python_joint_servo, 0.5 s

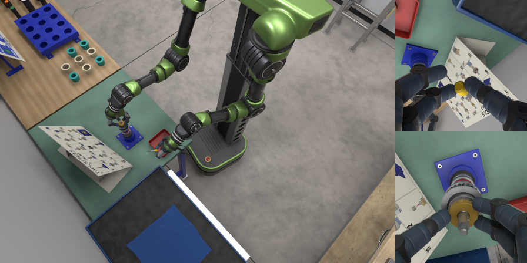R joints -16 17 88 -10 -66 -164, 620 -88 1052, 0 0 -100, -100 -2 0, 23, tips 0 -20 145, 12 20 146, -12 20 146. L joints -4 -14 126 -18 -52 -126, 525 182 1131, 51 -27 -82, 75 61 26, 12, tips 0 12 146, 12 -24 147, -12 -11 147. Torso joints 832. Base. Camera 592 595 2257, -23 -33 -92, -86 51 3
right.servo_j([-0.276, 0.290, 1.539, -0.183, -1.147, -2.866])
right.gripper.move(0.023)
right.move_thumb(0.000, -0.020, 0.145)
right.move_index(0.012, 0.020, 0.146)
right.move_middle(-0.012, 0.020, 0.146)
left.servo_j([-0.075, -0.244, 2.204, -0.318, -0.906, -2.194])
left.gripper.move(0.012)
left.move_thumb(0.000, 0.012, 0.146)
left.move_index(0.012, -0.024, 0.147)
left.move_middle(-0.012, -0.011, 0.147)
torso.move(0.832)
base.move(0.000, 0.000, 0.000)

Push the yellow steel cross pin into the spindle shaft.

right.servo_j([-0.368, 0.427, 1.335, -0.681, -1.581, -1.846])
right.gripper.move(0.008)
right.move_thumb(0.000, -0.009, 0.141)
right.move_index(0.012, 0.011, 0.144)
right.move_middle(-0.012, 0.010, 0.143)
left.gripper.move(0.000)
left.move_thumb(0.000, 0.004, 0.143)
left.move_middle(-0.012, 0.001, 0.143)
